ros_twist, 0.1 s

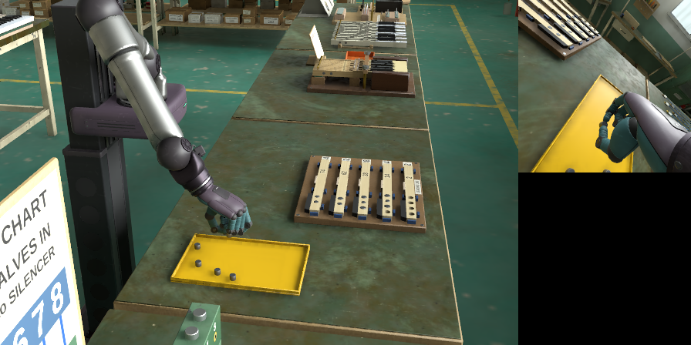R 398 -392 870, 0 0 -100, 100 3 0, 2, tips 18 33 106, 18 57 108, 7 44 65, -10 41 58, -21 41 53. Base. Camera 697 -1621 1621, -17 89 -42, 98 18 0

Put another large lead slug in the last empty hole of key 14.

twist: {linear: {x: 0.200, y: 0.119, z: -0.005}, angular: {x: 0.00, y: 0.00, z: 0.00}}
gripper: {position: 0.000}
thumb: {thumb_x: 0.000, thumb_y: 0.000, thumb_z: 0.000}
index: {index_x: 0.000, index_y: 0.000, index_z: 0.000}
middle: {middle_x: 0.000, middle_y: 0.000, middle_z: 0.000}
ring: {ring_x: 0.000, ring_y: 0.005, ring_z: -0.009}
little: {little_x: 0.000, little_y: 0.000, little_z: 0.000}
cmd_vel: {linear: {x: 0.000, y: 0.000}, angular: {z: 0.00}}
